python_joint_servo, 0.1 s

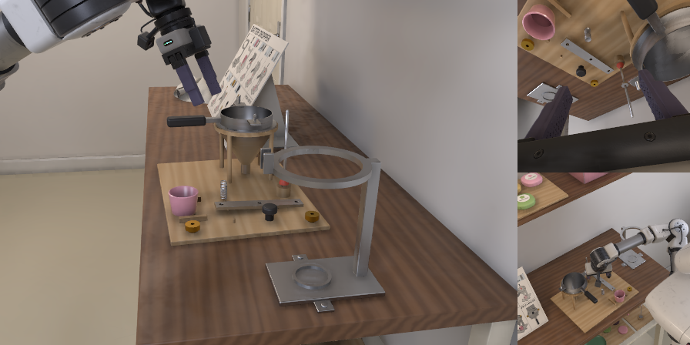R joints 50 113 -73 128 -85 97 -72, 647 81 209, 38 -20 -91, 47 88 0, 78. Torso joints 632. Camera 554 -842 429, 19 90 -38, 98 -20 2
arm.servo_j([0.864, 1.972, -1.269, 2.227, -1.490, 1.688, -1.253])
arm.gripper.move(0.078)
torso.move(0.632)

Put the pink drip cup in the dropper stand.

arm.servo_j([0.808, 2.006, -1.391, 2.236, -1.608, 1.682, -1.095])
